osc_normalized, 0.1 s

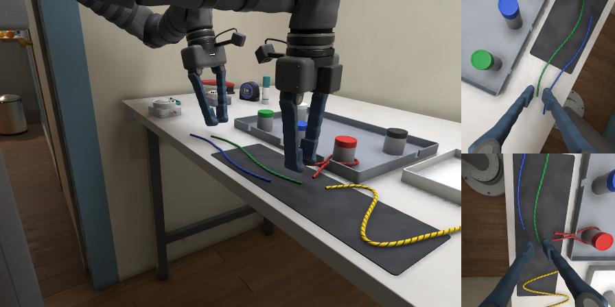R 682 15 850, 3 5 -100, 54 84 6, 19. L 493 215 850, 23 -12 -97, -47 -88 0, 19. Camera 657 -457 1042, -17 91 -38, 98 20 2

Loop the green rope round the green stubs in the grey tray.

[0.000, 0.000, -0.025, 0.000, 0.000, 0.000, 0.69, -0.001, 0.001, -0.025, 0.000, 0.000, 0.000, 0.70]
